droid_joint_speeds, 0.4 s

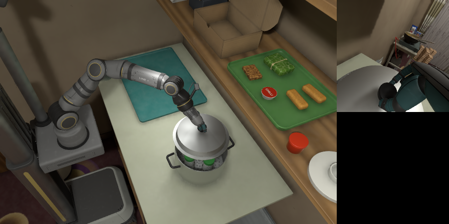R joints -15 46 -66 71 25 48 58, 576 -292 1051, 37 1 -93, 0 -100 0, 20, tips 12 16 105, 13 59 105, 6 38 52. Torso joints 518. Base. Camera 192 -879 1952, 24 60 -76, 93 -38 -1

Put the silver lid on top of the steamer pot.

[0.08, 0.08, 0.08, 0.10, 0.05, -0.19, -0.03, 0.94, 0.002, 0.000, 0.000, 0.000, 0.000, 0.000, 0.000, 0.000, 0.000, 0.000, 0.000, 0.000, 0.000]
